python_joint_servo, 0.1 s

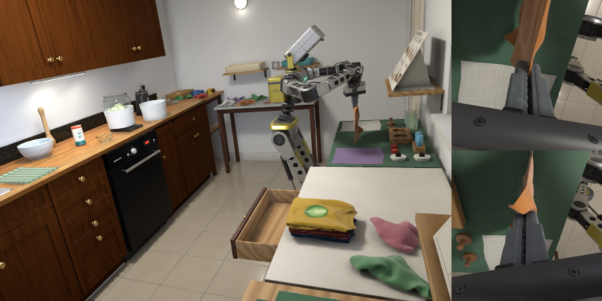R joints 82 58 -69 104 97 -97 118, 434 -241 1034, 1 19 -98, -94 -32 -7, 2. L joints 91 11 -83 88 93 -88 -13, 426 -47 1018, -1 -16 -99, -100 1 1, 2. Torso joints 426. Base. Camera 567 -2294 1501, -41 86 -31, 91 39 -14
right.servo_j([1.435, 1.007, -1.199, 1.817, 1.690, -1.699, 2.057])
right.gripper.move(0.002)
left.servo_j([1.588, 0.196, -1.448, 1.544, 1.627, -1.539, -0.229])
left.gripper.move(0.002)
torso.move(0.426)
base.move(0.000, 0.000, 0.000)

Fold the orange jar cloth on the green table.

right.servo_j([1.455, 1.011, -1.192, 1.822, 1.702, -1.726, 2.158])
right.gripper.move(0.000)
left.servo_j([1.609, 0.215, -1.426, 1.565, 1.645, -1.564, -0.204])
left.gripper.move(0.000)
